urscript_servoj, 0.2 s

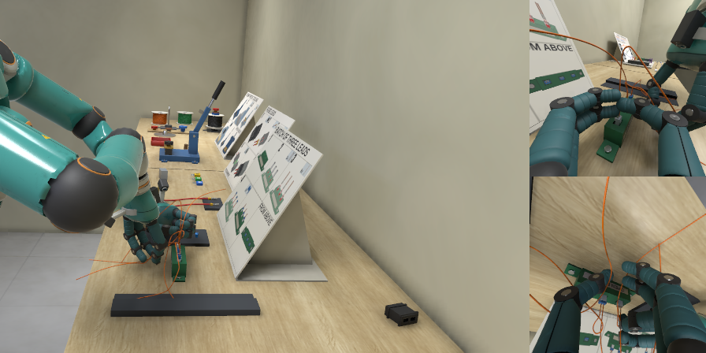R joints 74 39 -67 115 53 -83 -39, 420 -11 31, 23 18 -96, -61 79 0, 11, tips 0 -15 146, 12 14 146, -12 13 146. L joints 55 56 -75 98 42 28 106, 479 34 65, 39 -92 -1, -92 -39 4, 0, tips 0 7 130, 12 -4 132, -12 -5 131. Torso joints 450. Base. Camera 421 -1020 435, 21 95 -22, 98 -19 9
servoj([1.2844, 0.6745, -1.1676, 2.0152, 0.9321, -1.4519, -0.6844]) # right
rq_move(233) # right
set_thumb([0.000, -0.015, 0.146]) # right
set_index([0.012, 0.014, 0.146]) # right
set_middle([-0.012, 0.013, 0.146]) # right
servoj([0.9519, 0.9855, -1.3102, 1.7076, 0.7333, 0.4861, 1.8489]) # left
rq_move(255) # left
set_thumb([0.000, 0.007, 0.130]) # left
set_index([0.012, -0.004, 0.132]) # left
set_middle([-0.012, -0.005, 0.131]) # left
set_torso([0.450])
set_base([0.000, 0.000, 0.0000])

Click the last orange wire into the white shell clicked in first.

rq_move(232) # right
servoj([0.9527, 0.9889, -1.3079, 1.7137, 0.7351, 0.4826, 1.8489]) # left
set_thumb([0.000, 0.003, 0.127]) # left
set_index([0.012, 0.000, 0.129]) # left
set_middle([-0.012, 0.000, 0.129]) # left
set_base([0.000, 0.000, 0.0001])
